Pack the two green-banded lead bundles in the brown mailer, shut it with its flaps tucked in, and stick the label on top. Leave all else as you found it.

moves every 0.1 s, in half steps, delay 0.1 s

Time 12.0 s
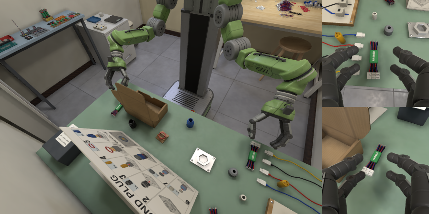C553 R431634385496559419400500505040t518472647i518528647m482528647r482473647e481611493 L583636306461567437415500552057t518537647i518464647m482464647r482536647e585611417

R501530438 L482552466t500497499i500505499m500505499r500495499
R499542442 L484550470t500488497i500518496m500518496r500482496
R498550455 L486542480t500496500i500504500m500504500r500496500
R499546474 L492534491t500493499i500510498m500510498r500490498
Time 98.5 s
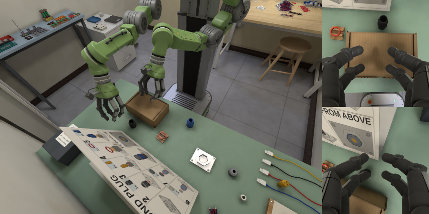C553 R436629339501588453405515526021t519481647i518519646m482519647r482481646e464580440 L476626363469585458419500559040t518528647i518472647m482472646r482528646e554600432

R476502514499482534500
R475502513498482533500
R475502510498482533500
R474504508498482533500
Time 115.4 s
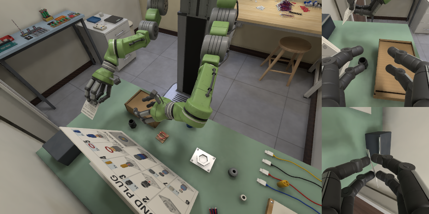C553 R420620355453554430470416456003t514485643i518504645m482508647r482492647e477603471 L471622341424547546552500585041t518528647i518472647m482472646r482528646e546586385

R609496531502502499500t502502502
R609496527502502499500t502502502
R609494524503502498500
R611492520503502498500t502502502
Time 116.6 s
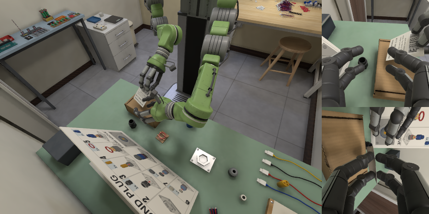C553 R474618366451557434466418455000t522492649i518508646m482508647r482492647e490604481 L471622341424547546552500585041t518528647i518472647m482472646r482528646e546586385

Rt503503500
Rt503503500
Rt502502500
hold
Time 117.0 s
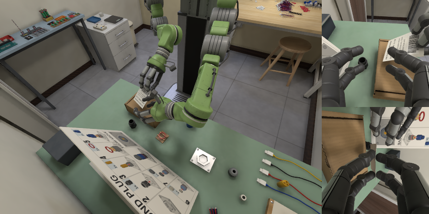C553 R474618366451557434466418454000t525495650i518508646m482508647r482492647e490604481 L471622341424547546552500585041t518528647i518472647m482472646r482528646e546586385

Rt501501500
Rt502502500
R499498503t503502500
Rt503502500
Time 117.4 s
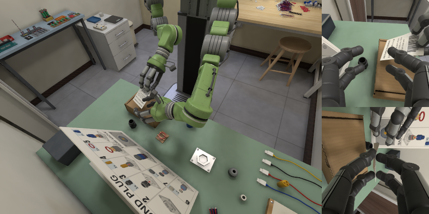C553 R474618366451557434466418454000t527496650i518509646m482508647r482492647e490604481 L471622341424547546552500585041t518528647i518472647m482472646r482528646e546586385

hold
R498504504500496500500i500498501
R496510505501488502500
R495516506501480502500i500497500
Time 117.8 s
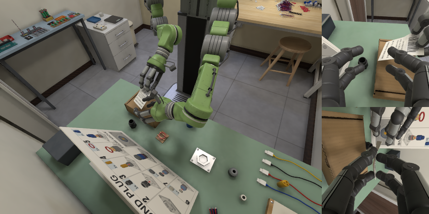C553 R474619367453557433467418453000t529497650i518509647m482508647r482492647e489604482 L471622341424547546552500585041t518528647i518472647m482472646r482528646e546586385

R491520508500476500500i500497499
R491524508500476500500t501502500i500497498
R494524509500478500500t503502500i500499498 L498498504
R496526508500486500500t504503499i500501498 L491508511
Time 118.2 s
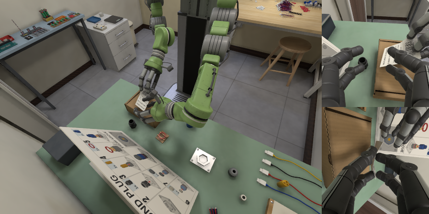C553 R472624368466558426477418447000t530497651i518507647m482508647r482492647e487606489 L471622342424547546552500585041t518528647i518472647m482472646r482528646e546586385

R499528506 L482520520
R502524506t503503499i500502499 L475532527
R506522508t503502499i500501500 L471538532
R507520510t503502499i500500501 L482536530499500498500
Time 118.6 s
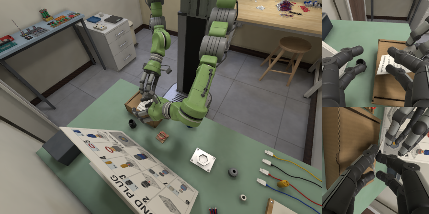C553 R473629369468558425478418447000t534500650i518509645m482508647r482492647e487607492 L467627346425547546552500585041t518528647i518472647m482472646r482528646e544590388

R504518509t503502499 L494528523
R505510507t503502499i500499501 L500522514
Rt503502499 L501520509
L501514504
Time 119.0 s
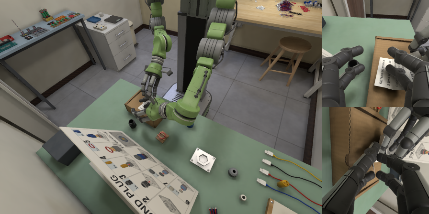C553 R474632370468558425478418447000t538502649i518509647m482508647r482492647e487608493 L465634350425547546552500585041t518528647i518472647m482472646r482528646e544593390

L501514504
Ri500497499 L502510503r500500501
Ri500496499 L502510503
Ri500495499
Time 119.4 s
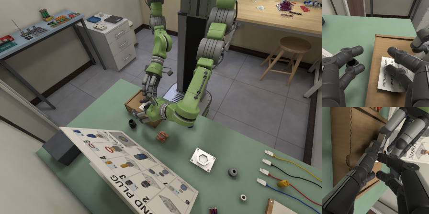C553 R474632370468558425478418447000t539501649i518509647m482508647r482492647e487608493 L465635350425547546552500585041t518528647i518472647m482472646r482528646e544593390

Ri500495498
R498500501
Rt500501500i500499500
Rt500499500i500501500
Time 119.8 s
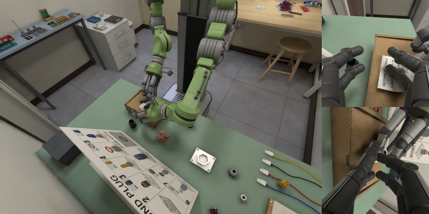C553 R474632370468558425478418447000t539501649i518508647m482508647r482492647e487608493 L465635350425547546552500585041t518528647i518472647m482472646r482528646e544593390

Ri500502500m500502500r500498500
Rt500498501i500503500m500503500r500497500
Rt500497501i500503500m500504500r500496500 Lr500500501
Rt496491502i500505500m500505500r500495500
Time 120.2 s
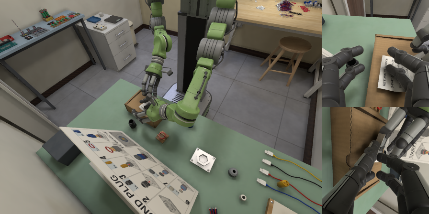C553 R474632370468558425478418447000t539500649i518510647m482510647r482490647e487608493 L465635350425547546552500585041t518528647i518472647m482472646r482528646e544593390

Rt484484500i500510500m500509500r500491500
Rt481476496i500513500m500512500r500488500
Rt484479494i500510500m500508500r500491500
Rt492486494i500504500m500503500r500497500
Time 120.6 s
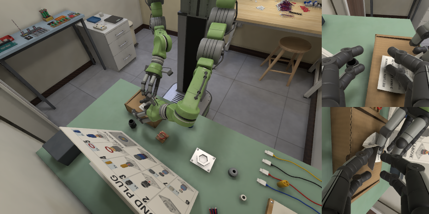C553 R473632370468558425478418447029t521478647i518522647m482521647r482479647e487608493 L465635349425547546552500585041t518528647i518472647m482472646r482528647e544593390

Rt496497498i500499500 Lr500499501
Rt500505502i500497500
Rt501507502
hold
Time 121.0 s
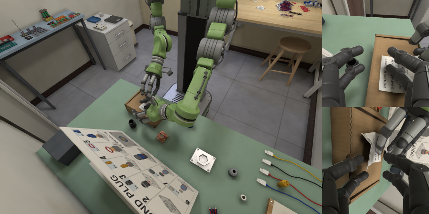C553 R474632370468558425478418447030t518476646i518521647m482521647r482479647e487608493 L465635350425547546552500585041t518528647i518472647m482472646r482528647e544593390

hold
hold
R502498503
R505498507
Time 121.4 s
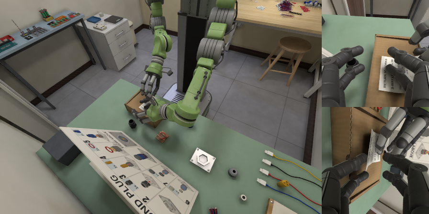C553 R474632370468558425478418447025t518480646i518520647m482521647r482479647e487608493 L465635349425547546552500585041t518528647i518472647m482472646r482528647e544593390

R507498510
R508498512
R510498515
R510498518
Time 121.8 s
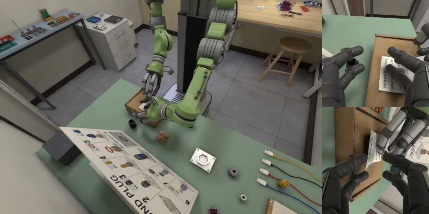C553 R475632372468558425478418447025t518480646i518520647m482521647r482479647e487608495 L465635349425547546552500585041t518528647i518472647m482472646r482528647e544593390

R514496520
R514496520 Lr500499500
R509498513
hold
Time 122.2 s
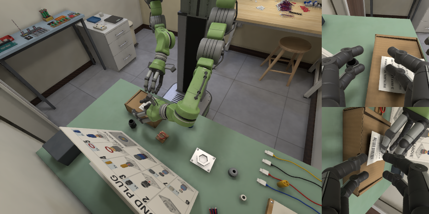C553 R478631376468557425478418447025t518480646i518520647m482521647r482479647e486608498 L465635350425547546552500585041t518528647i518472647m482472646r482528647e544593390

hold
hold
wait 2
R501502502
hold
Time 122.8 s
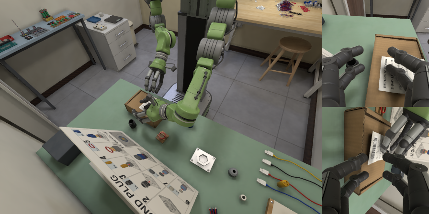C553 R478631376468558425478418447025t518480646i518520647m482521647r482479647e486608498 L465635350425547546552500585041t518528647i518472647m482472646r482528646e544593390

hold
hold
R499482506 L502494503
R494464512499500498500 L507480507
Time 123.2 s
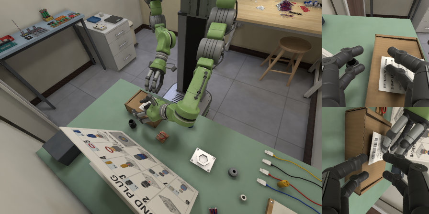C553 R478630377468558425478418447025t518480646i518520647m482521647r482479647e486608499 L465635350425547546552499585041t518528647i518472647m482472646r482527647e544593390

R466458521497506492500 L530476516
R436460530495512489500 L554486526r500501500
R417462535494516487500 L555498527e530524530
R409464534493518486500 L542508519e522522521
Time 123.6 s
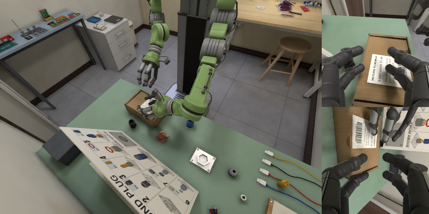C553 R466622382467558425468419451025t518480646i518520647m482521647r482479647e486605503 L474632354425548545552500586041t518528647i518472647m482472646r482528647e550597397

R411468530494516487500 L523518508
R419470527495514489500 L507522503
R437478522496512491500 L501514502
R458484517497508495500 L501504504
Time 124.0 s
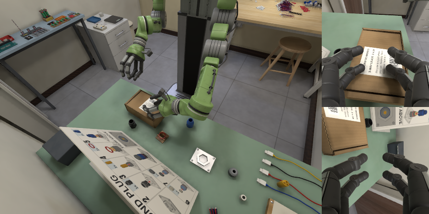C553 R449616387465558427456420458025t518480646i518520647m482521647r482479647e488604505 L477635354424547546552501585041t518528647i518472647m482473646r482528647e551599398

R480492509 L494494509m500498501
R495498503500502500500 L484484516
L467484526
L458494534
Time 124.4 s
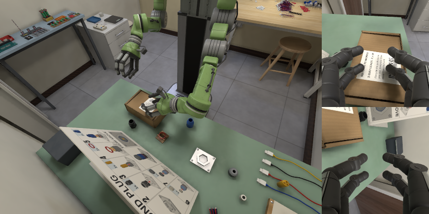C553 R446615388464558427454421460025t518480646i518520647m482521647r482479647e488604505 L473633357425548546552500585041t518528647i518472647m482471647r482528647e550599400

L469508526m500501500
L486520512
L498514504
hold
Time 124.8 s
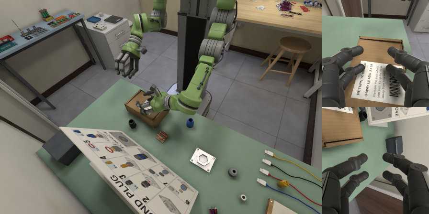C553 R446615389464558427454421460025t518480646i518520647m482521647r482479647e488604505 L469635361425547546552501585041t518528647i518472647m482472646r482528647e549600402

L510494510
L514486517
L510496515
L507512510
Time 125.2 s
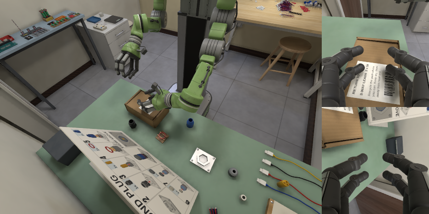C553 R446615388464558427454421460025t518480646i518520647m482521647r482479647e488604505 L471634363425548546552500585041t518528647i518472647m482472647r482528647e550601404

L505514507
L504504502
L509494496
L519484489
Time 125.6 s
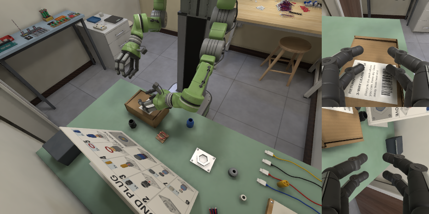C553 R446615389464558427454421460025t518480646i518520647m482521647r482479647e488604505 L472635363425547546552500585041t518528647i518472647m482472647r482528647e551601404

L533484477
L543494470
L531508478
L514518493
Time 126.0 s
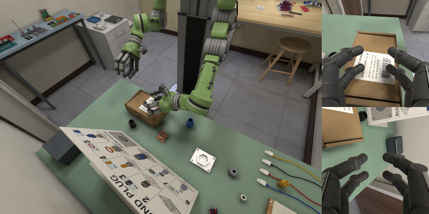C553 R446615388464558427454421460025t518480646i518520647m482521647r482479647e488604505 L479634358425547546552500585041t518528647i518472647m482472647r482528647e553600401

L503514501
L499504503
L502490503m500499500
L504472502
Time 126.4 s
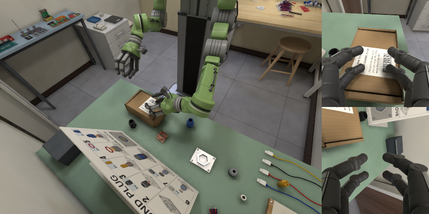C553 R446615389464558427454421460025t518480646i518520647m482521647r482479647e488604505 L479634358425547546552500585041t518528647i518472647m482472646r482528647e553600401

L521454495499492498500
L545446488498484494500
L565446484497478492500
L572448482496476491500
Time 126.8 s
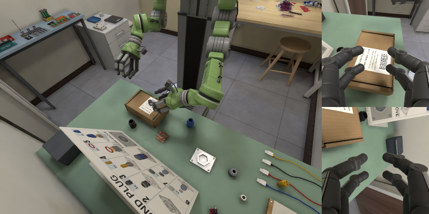C553 R446615388464558427454421460025t518480646i518520647m482521647r482479647e488604505 L488624355422551537542500591041t518528647i518472647m482472646r482528647e558598406

L571456483496476491500
L564462483496478491500
L547470487497484492500
L530480491499490496500
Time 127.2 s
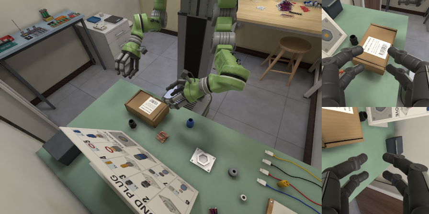C553 R446615388464558427454421460025t518480646i518520647m482521647r482479647e488604505 L501616350421557522527500596041t518528647i518472647m482472646r482528647e563596411

L515490497
L504496499500498500500
hold
hold
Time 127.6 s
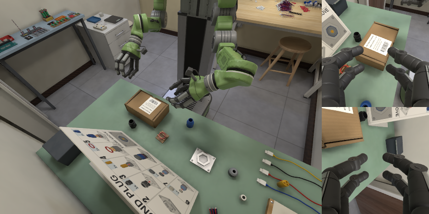C553 R446615388464558427454421460025t518480646i518520647m482521647r482479647e488604505 L503615350421557520525500597041t518528647i518472647m482472646r482528647e564596411

hold
hold
R499498503
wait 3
L484506501501506502500
L462516502501512504500
L438528502503520508500
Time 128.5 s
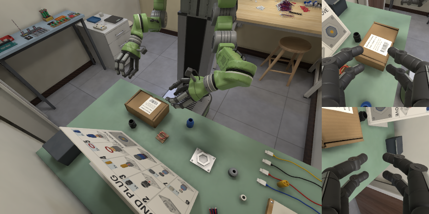C553 R446615389464558427454421460025t518480646i518520647m482521647r482479647e488604505 L501616350421556523528500596041t518528647i518472647m482472646r482528647e562596409

L421538501504526509500
L412544503505528511500
L411546505504528512500
L428546511501520509500
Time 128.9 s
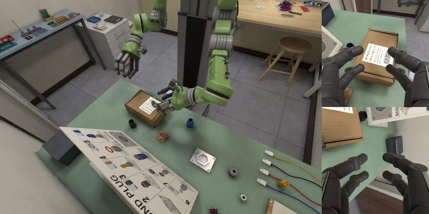C553 R446615388464558427454421460025t518480646i518520647m482521647r482479647e488604505 L483625350423549541546499589041t518528647i518472647m482472646r482528647e553595397

L451546517499508503500
L476542514
L494532509
R502498503 L501516502
